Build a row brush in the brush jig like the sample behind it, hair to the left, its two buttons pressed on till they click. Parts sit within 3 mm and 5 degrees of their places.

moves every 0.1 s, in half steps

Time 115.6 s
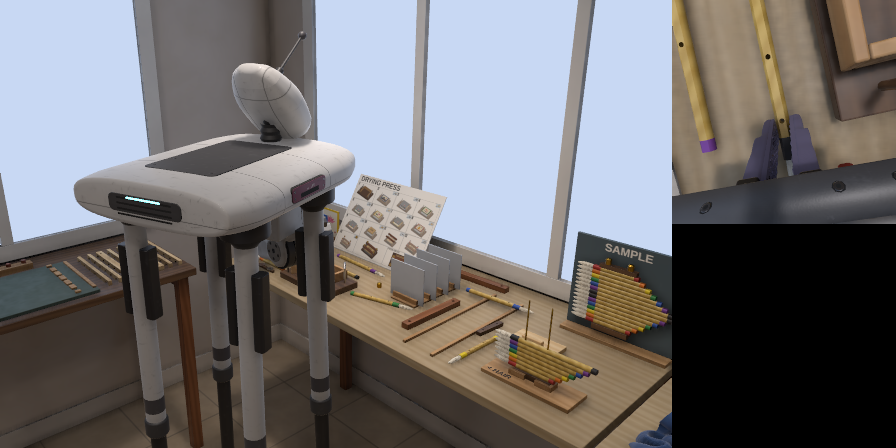C519 R489720770522594474424500435013e421666714

R500484500
R500462498
R507430487
R516406473
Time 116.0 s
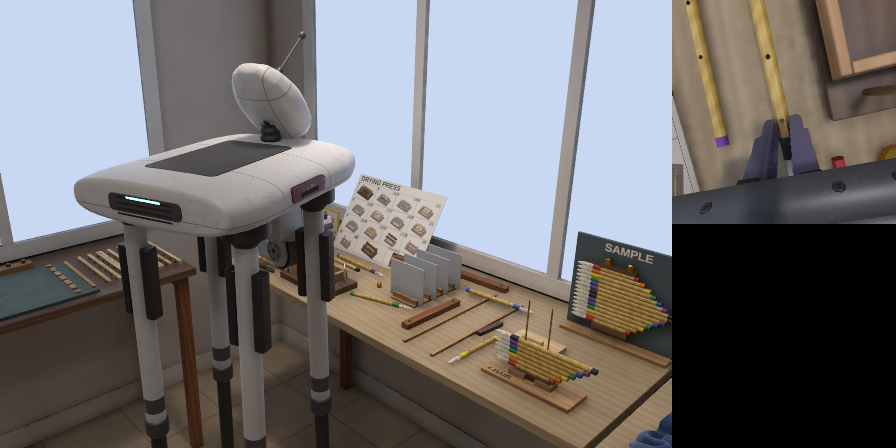C519 R490710768522594474424500435013e420663714

R534400448
R548408426
R560422411
R564432403
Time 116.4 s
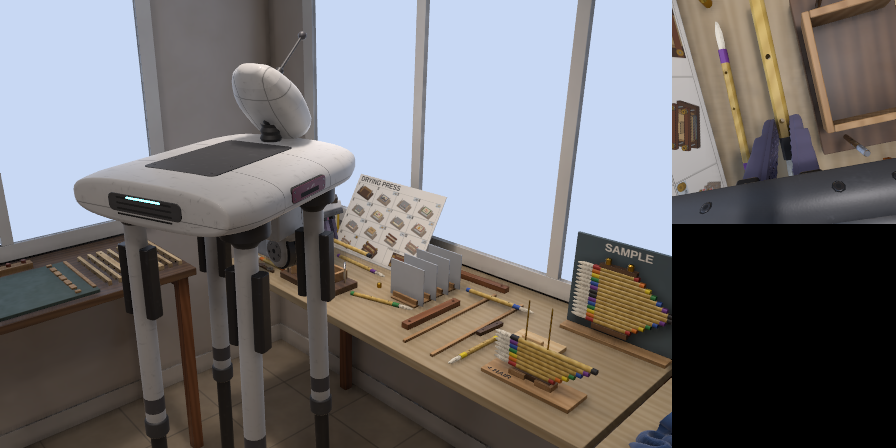C519 R498694756522594475424500435013e418655714

R564440399
R565444397
R567448396
R570450394
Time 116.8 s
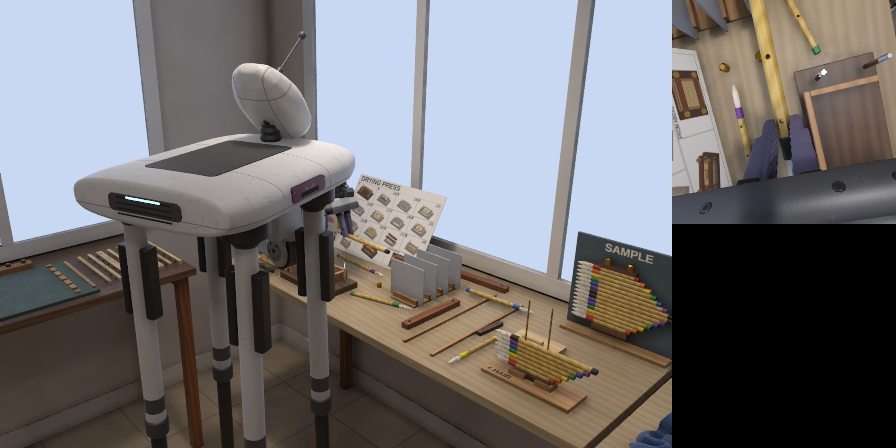C519 R513681732522594475424500435013e419649714

R570452392
R570454392
R570456392
R572456393
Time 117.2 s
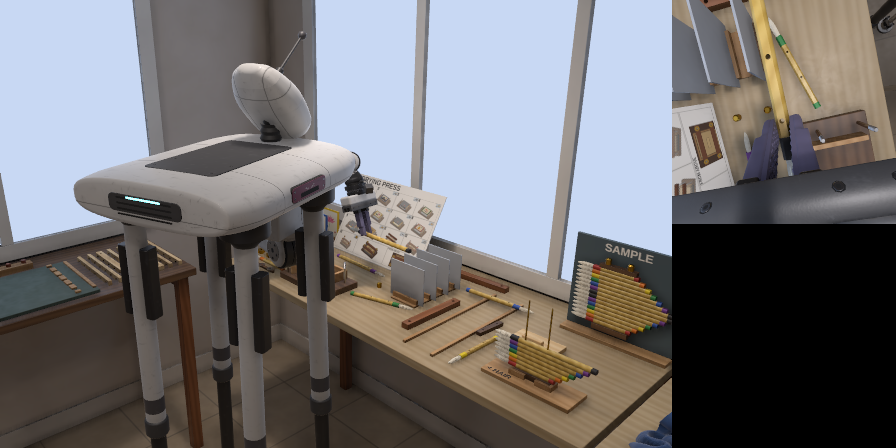C519 R527672711522594475424500435013e426641718

R572460393498498498500
R572462391
R570464390
R573466389
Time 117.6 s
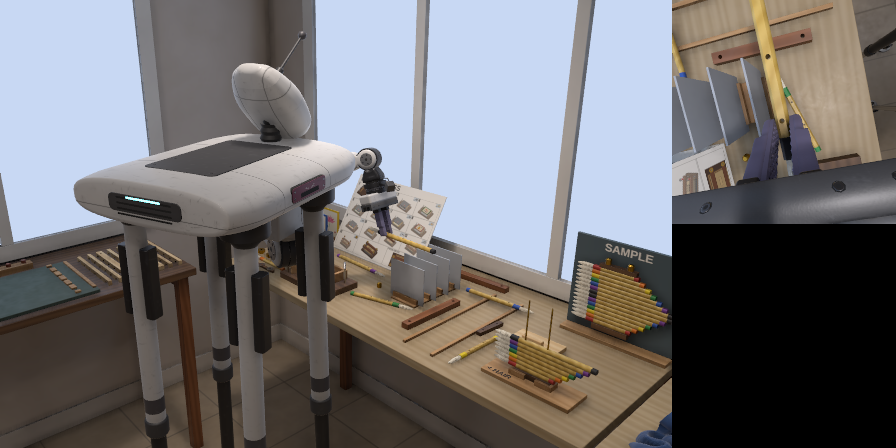C519 R541664689522594475425500434013e440631723

R573470389
R573472389
R573476389e612450501
R573478389e628476503
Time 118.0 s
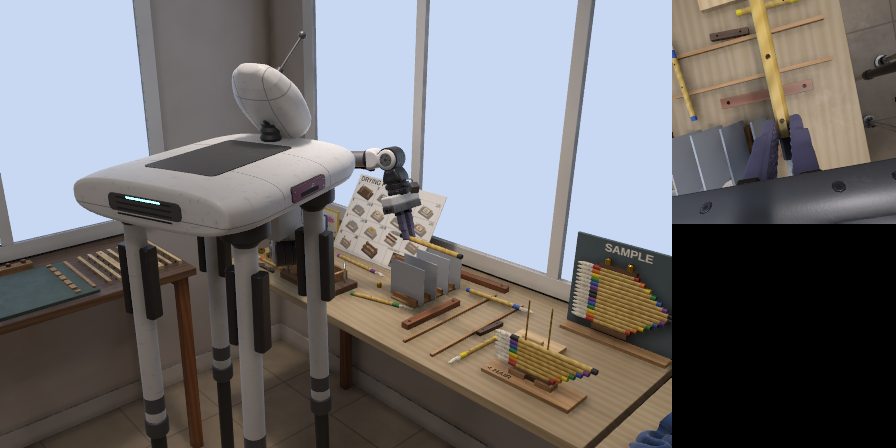C519 R554659669522594475425500434013e462619724

R573480389e643500502
R573482387e651510491
R573486387498498500500e646502476
R573488389e645508463
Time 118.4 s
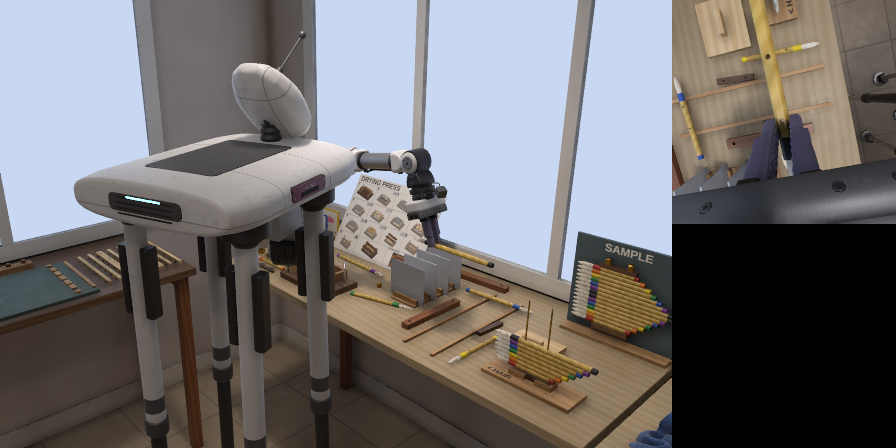C519 R570655643522594475425500434013e492619722

R573490389e636500449
R573492389498500498500e633510440
R573494387e622500428
R573498387e611498419
